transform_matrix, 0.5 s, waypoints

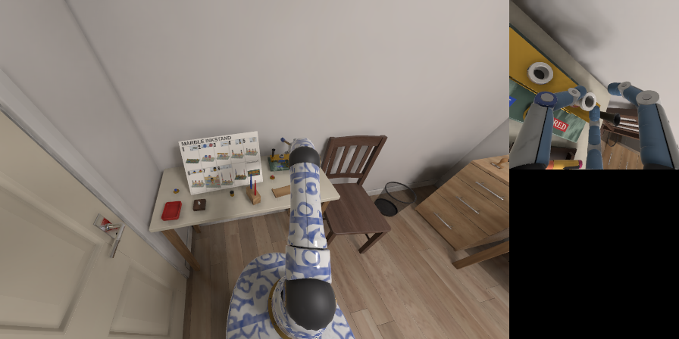R 794 -305 933, 72 -28 -63, 0 -92 40, 36, tips 0 -22 147, 27 16 146, -21 13 148. Base. Camera 20 133 1598, 69 -16 -70, -23 -97 0
matrix: 0.692 0.002 0.722 0.794 0.292 -0.915 -0.277 -0.305 0.660 0.403 -0.634 0.933; gripper: 0.036; thumb: 0.000 -0.022 0.147; index: 0.027 0.016 0.146; middle: -0.021 0.013 0.148
base: 0.000 0.000 0.000

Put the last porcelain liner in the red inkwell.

matrix: 0.692 0.000 0.722 0.795 0.299 -0.910 -0.287 -0.305 0.657 0.414 -0.630 0.908; gripper: 0.022; thumb: 0.000 -0.017 0.145; index: 0.028 0.016 0.147; middle: -0.015 0.005 0.144
